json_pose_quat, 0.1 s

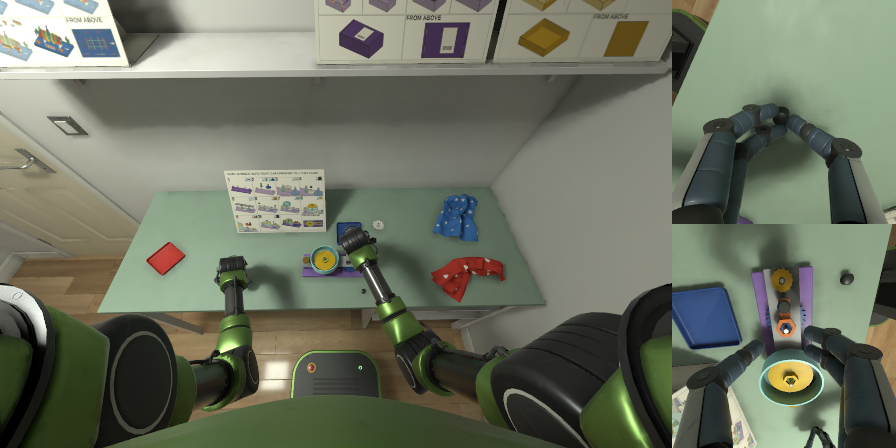R 521 -58 928, 0 0 -100, -100 0 0, 44, tips 0 -31 146, 12 30 147, -12 30 146. L 447 378 819, -8 -3 -100, 80 60 -8, 3, tips 0 12 144, 12 -15 146, -12 -3 145. Base. Head 0 57. Camera 103 1 1796, 54 0 -84, 0 -100 0
{"right": {"position": [0.521, -0.058, 0.928], "rotation": [0.001, -0.707, 0.707, -0.002], "gripper": 0.044, "thumb": [0.000, -0.031, 0.146], "index": [0.012, 0.030, 0.147], "middle": [-0.012, 0.030, 0.146]}, "left": {"position": [0.447, 0.378, 0.819], "rotation": [0.032, -0.447, -0.893, 0.030], "gripper": 0.003, "thumb": [0.000, 0.012, 0.144], "index": [0.012, -0.015, 0.146], "middle": [-0.012, -0.003, 0.145]}, "base": [0.000, 0.000, 0.000], "head": [0.001, 1.000]}

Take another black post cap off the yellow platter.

{"right": {"position": [0.521, -0.058, 0.923], "rotation": [0.001, -0.706, 0.708, -0.001], "gripper": 0.043, "thumb": [0.000, -0.031, 0.145]}, "left": {"position": [0.447, 0.379, 0.818], "rotation": [0.033, -0.447, -0.893, 0.030], "gripper": 0.000, "thumb": [0.000, 0.002, 0.140], "index": [0.012, 0.000, 0.140], "middle": [-0.012, -0.004, 0.146]}}
